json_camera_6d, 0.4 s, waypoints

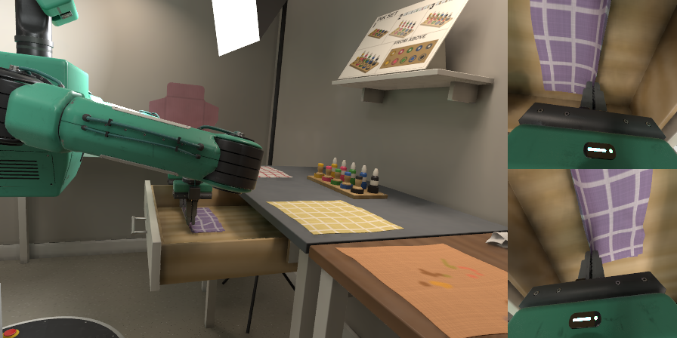R -192 156 986, -9 98 16, 94 3 33, 2. L -253 124 1155, -9 98 16, -95 -3 -32, 2. Base. Camera 1040, 8 -98 -17
{"right": {"position": [-0.192, 0.156, 0.986], "rotation": [-0.320, -0.185, 0.929, 0.943, 0.032, 0.332], "gripper": 0.002}, "left": {"position": [-0.253, 0.124, 1.155], "rotation": [0.311, 0.182, -0.933, -0.946, -0.033, -0.322], "gripper": 0.002}, "base": [0.000, 0.000, 0.000]}

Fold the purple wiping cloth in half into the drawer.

{"right": {"position": [-0.211, 0.169, 0.981], "rotation": [-0.321, -0.184, 0.929, 0.943, 0.033, 0.332], "gripper": 0.000}, "left": {"position": [-0.273, 0.136, 1.152], "rotation": [0.312, 0.183, -0.932, -0.946, -0.035, -0.323], "gripper": 0.000}, "base": [0.000, 0.000, 0.000]}
